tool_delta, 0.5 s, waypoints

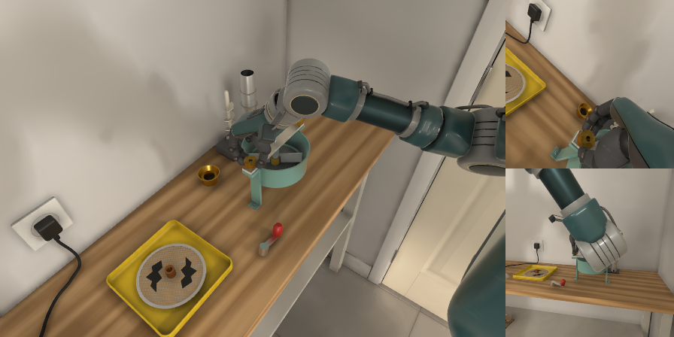R -25 483 501, 0 100 1, -87 -1 50, 22, tips 15 29 124, 24 66 125, 6 66 124, -10 43 56, -22 41 51. Base. Camera 640, -3 71 70, 100 4 0

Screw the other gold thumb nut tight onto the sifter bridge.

R499499501500499627487t500500500i500501499m500501500r500499500l501500500 B500500500
